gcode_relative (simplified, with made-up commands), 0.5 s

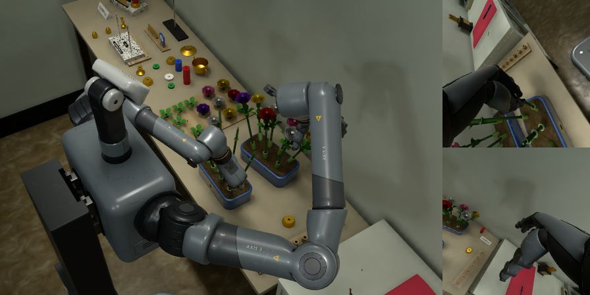R 500 -175 1366, 0 0 -100, 100 0 0, 96, tips 17 -13 122, 29 106 124, 6 107 125, -18 107 121. L 432 76 945, 23 33 -92, -20 94 29, 4, tips 17 -35 123, 24 -54 124, 6 -58 124, -14 -43 56. Base. Camera -193 -765 2333, 37 54 -76, 83 -56 1

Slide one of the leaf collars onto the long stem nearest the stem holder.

T2 G91 G1 X0.0 Y0.0 Z0.0 A0.0 B0.0 C0.0 S19.8
T2 M100 (thumb) 0.0 2.2 0.0
T2 M100 (index) 0.3 -4.0 -0.8
T2 M100 (middle) 0.0 -4.0 -0.2
T2 M100 (ring) 0.1 1.6 6.8
